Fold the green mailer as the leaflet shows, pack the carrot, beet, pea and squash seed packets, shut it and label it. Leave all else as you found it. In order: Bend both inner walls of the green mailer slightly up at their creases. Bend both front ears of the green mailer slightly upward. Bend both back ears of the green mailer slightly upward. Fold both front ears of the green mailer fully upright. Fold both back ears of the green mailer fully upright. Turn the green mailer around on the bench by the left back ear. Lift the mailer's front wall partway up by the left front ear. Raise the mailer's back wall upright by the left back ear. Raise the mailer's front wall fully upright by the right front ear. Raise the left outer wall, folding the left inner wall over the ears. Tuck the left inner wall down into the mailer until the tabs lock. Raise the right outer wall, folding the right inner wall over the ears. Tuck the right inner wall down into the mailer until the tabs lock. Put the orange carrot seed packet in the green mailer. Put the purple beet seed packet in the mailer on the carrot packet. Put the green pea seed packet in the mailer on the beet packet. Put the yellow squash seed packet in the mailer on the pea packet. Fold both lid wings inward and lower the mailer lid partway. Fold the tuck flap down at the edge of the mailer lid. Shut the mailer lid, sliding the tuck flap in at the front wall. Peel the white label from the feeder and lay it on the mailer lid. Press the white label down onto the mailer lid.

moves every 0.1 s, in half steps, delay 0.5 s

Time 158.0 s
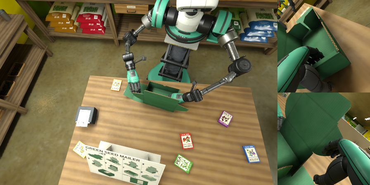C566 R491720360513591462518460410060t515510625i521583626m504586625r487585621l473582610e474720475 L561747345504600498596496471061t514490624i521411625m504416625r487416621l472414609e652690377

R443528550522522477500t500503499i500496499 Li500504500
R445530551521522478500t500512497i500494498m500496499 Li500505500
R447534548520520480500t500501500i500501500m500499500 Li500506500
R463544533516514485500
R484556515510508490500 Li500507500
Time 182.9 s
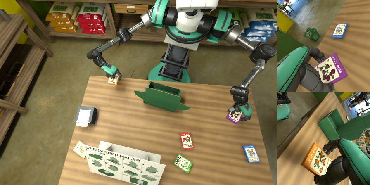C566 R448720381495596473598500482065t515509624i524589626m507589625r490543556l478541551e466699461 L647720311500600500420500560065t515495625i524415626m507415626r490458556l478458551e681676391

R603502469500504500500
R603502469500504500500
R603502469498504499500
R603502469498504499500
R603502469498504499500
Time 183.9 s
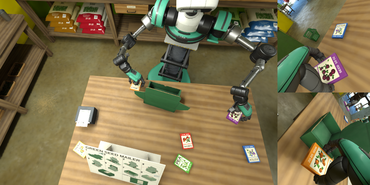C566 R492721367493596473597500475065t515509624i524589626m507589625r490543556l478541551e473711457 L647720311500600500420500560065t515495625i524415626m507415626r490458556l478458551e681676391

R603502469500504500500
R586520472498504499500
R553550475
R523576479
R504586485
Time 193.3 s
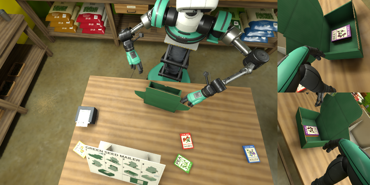C566 R492704393500600500548500412090t515494624i524599625m507598626r490541566l478539560e467711474 L582720332507600495597495522087t515505624i524402626m506402625r490460566l479461559e672678384

L604498457495466494500
L603498459495466494500
L603498459495466496500
L604498457495464496500
L604500457495464496500
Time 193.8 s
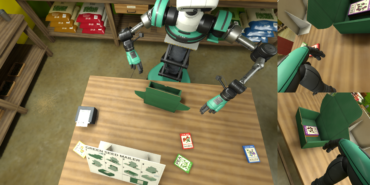C566 R492704393500600500548500412090t515494624i524599625m507598626r490541566l478539560e468710475 L610720322512599494585493552087t515505624i524402626m506402625r490460566l479461559e684676394

L603500459496466495500
L603498459495466494500
L604498460495466494500
L604498460494466495500
L605498463495464496500
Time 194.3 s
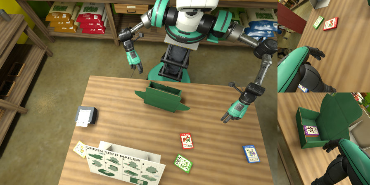C566 R492704393500600500548500412090t515494624i524599625m507598626r490541566l478539560e468710475 L638719310517598495564493577087t515505624i524402626m506402625r490460566l479461559e690676401

L607498467495464496500
L608500475495466494500e500492497
L609498484495466494500
L612496493494466495500
L610498502495468496500
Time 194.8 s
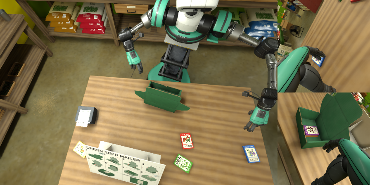C566 R492704393500600500548500412090t515494624i524599625m507598626r490541566l478539560e468710475 L668719299522597498533495594087t515505624i524402626m506402625r490460566l479461559e691676402

L603498509496472495500
L587498510496476495500
L560498507497482498500
L528500503
hold
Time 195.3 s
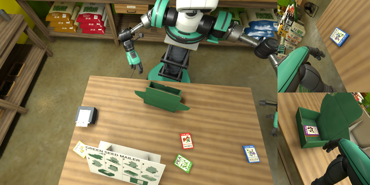C566 R492704393500600500548500412090t515494624i524599625m507598626r490541566l478539560e467711474 L698719294526597502502498600087t515505624i524402626m506402625r490460566l479461559e691675402

hold
hold
B500500497
B501501489
L500498500 B503503477
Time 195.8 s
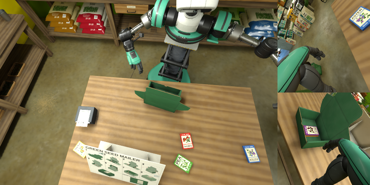C566 R492704393500600500548500412090t515494624i524599625m507598626r490541566l478539560e467711474 L714719296527596504486500599087t515505624i524402626m506402625r490460566l479461559e692675402

B505505464
L498500499 B507506452
B508506442
B509507434
B509508428
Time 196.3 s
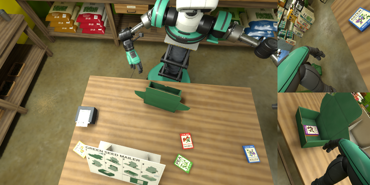C566 R490704395500600500546500411090t515494624i524599625m507598626r490541566l478539560e467711477 L710719294527596503488500599087t515505624i524402626m506402625r490460566l479461559e689675398

B510508423
B510508421
B511509421
B510509423
B510508428
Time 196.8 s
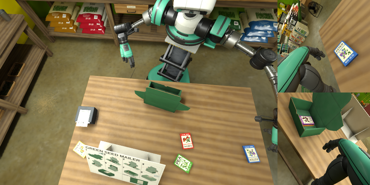C566 R476704411500600500527500404090t515494624i524599625m507598626r490541566l478539560e471711498 L671719268527596498508500600087t515505624i524402626m506402625r490460566l479461559e670675373

B509507434
B508506442
B506505451
B504504463
B503503475
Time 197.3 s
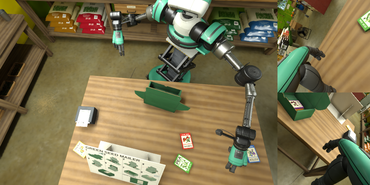C566 R463704436500600500501500400090t515494624i524599625m507598626r490541566l478539560e479711519 L614719247526596491534500594087t515505624i524402626m506402625r490460566l479461559e644675351

B502502487
hold
hold
hold
hold
